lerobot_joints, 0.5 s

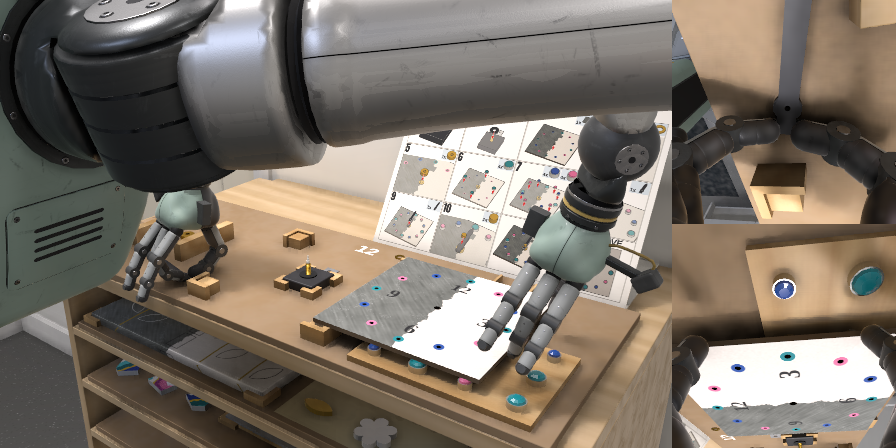R joints 109 65 -120 103 -66 17 -51, 497 -345 60, 1 26 -96, -100 2 0, 105, tips 0 -63 145, 23 101 131, 0 60 146, -23 102 130. L joints 101 33 -117 118 -70 6 -23, 400 163 14, -15 3 -99, 95 -26 -16, 6, tips 0 14 128, 23 -78 144, 0 -10 131, -23 -78 145. Torso joints 706. Base. Camera -210 -577 465, 75 56 -36, 59 -80 -1
{"right_j1.pos": 108.7, "right_j2.pos": 64.9, "right_j3.pos": -120.2, "right_j4.pos": 102.8, "right_j5.pos": -65.8, "right_j6.pos": 16.6, "right_j7.pos": -50.8, "right_grip.pos": 83, "right_thumb_x.pos": 0.0, "right_thumb_y.pos": -62.6, "right_thumb_z.pos": 144.8, "right_index_x.pos": 23.0, "right_index_y.pos": 100.7, "right_index_z.pos": 131.0, "right_middle_x.pos": 0.0, "right_middle_y.pos": 60.4, "right_middle_z.pos": 146.3, "right_ring_x.pos": -23.0, "right_ring_y.pos": 102.0, "right_ring_z.pos": 129.8, "left_j1.pos": 100.9, "left_j2.pos": 33.4, "left_j3.pos": -117.5, "left_j4.pos": 118.2, "left_j5.pos": -69.9, "left_j6.pos": 6.4, "left_j7.pos": -22.9, "left_grip.pos": 5, "left_thumb_x.pos": 0.0, "left_thumb_y.pos": 13.5, "left_thumb_z.pos": 128.5, "left_index_x.pos": 23.0, "left_index_y.pos": -78.4, "left_index_z.pos": 144.5, "left_middle_x.pos": 0.0, "left_middle_y.pos": -10.2, "left_middle_z.pos": 130.7, "left_ring_x.pos": -23.0, "left_ring_y.pos": -77.7, "left_ring_z.pos": 145.4, "t1.pos": 706.0, "forward.pos": 0.0, "left.pos": 0.0, "turn_left.pos": 0.0}

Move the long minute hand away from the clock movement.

{"right_j1.pos": 108.8, "right_j2.pos": 64.9, "right_j3.pos": -120.2, "right_j4.pos": 102.8, "right_j5.pos": -65.8, "right_j6.pos": 16.6, "right_j7.pos": -50.8, "right_grip.pos": 84, "right_thumb_x.pos": 0.0, "right_thumb_y.pos": -62.9, "right_thumb_z.pos": 144.7, "right_index_x.pos": 23.0, "right_index_y.pos": 103.3, "right_index_z.pos": 129.2, "right_middle_x.pos": 0.0, "right_middle_y.pos": 60.8, "right_middle_z.pos": 146.2, "right_ring_x.pos": -23.0, "right_ring_y.pos": 103.5, "right_ring_z.pos": 129.2, "left_j1.pos": 100.8, "left_j2.pos": 33.4, "left_j3.pos": -117.5, "left_j4.pos": 118.1, "left_j5.pos": -69.8, "left_j6.pos": 6.3, "left_j7.pos": -23.0, "left_grip.pos": 7, "left_thumb_x.pos": 0.0, "left_thumb_y.pos": 15.4, "left_thumb_z.pos": 128.3, "left_index_x.pos": 23.0, "left_index_y.pos": -78.4, "left_index_z.pos": 144.3, "left_middle_x.pos": 0.0, "left_middle_y.pos": -11.4, "left_middle_z.pos": 131.1, "left_ring_x.pos": -23.0, "left_ring_y.pos": -77.6, "left_ring_z.pos": 145.5, "t1.pos": 705.9, "forward.pos": 0.0, "left.pos": -0.1, "turn_left.pos": 0.0}
